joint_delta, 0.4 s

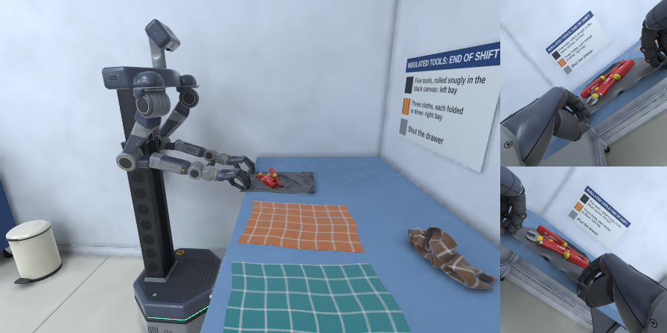R joints 21 -34 -27 105 -8 1 -7, 411 -90 824, 61 7 -79, 79 7 61, 7, tips 15 39 122, 21 60 125, 4 63 124, -13 58 121, -27 60 110. L joints 18 -34 -23 105 -2 1 -11, 410 101 824, 61 -7 -79, -79 7 -61, 4, tips 16 -41 121, 21 -59 125, 4 -61 124, -13 -57 121, -27 -59 109. Torso joints 601. Base. Camera 587 -1226 1282, -12 95 -30, 99 12 -4

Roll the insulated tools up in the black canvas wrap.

R496490502515499496498493t500505499i500496499m500498500r500500500l500499500 L499489500513498497497496t500499500i500506499m500502500r500503500l500502500 B500500500
